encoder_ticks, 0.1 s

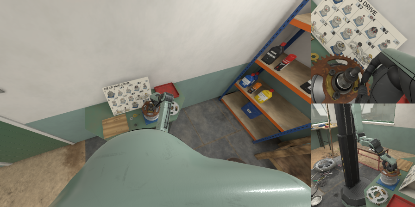R joints 25 11 92 26 -77 -46, 601 -135 162, 1 0 -100, 94 35 1, 1, tips 22 41 128, 25 68 130, 8 54 76, -14 52 67. Torso joints 826. Base. Head -14 58. Camera 97 -17 993, 52 -13 -84, -24 -97 0
2337,2173,3099,2348,1174,1525,1,22,41,128,25,68,130,8,54,76,-14,52,67,826,0,0,2048,1890,2704

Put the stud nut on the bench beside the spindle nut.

2330,2189,3127,2339,1137,1554,0,23,50,124,26,61,126,8,54,76,-14,52,67,826,0,0,2048,1890,2704
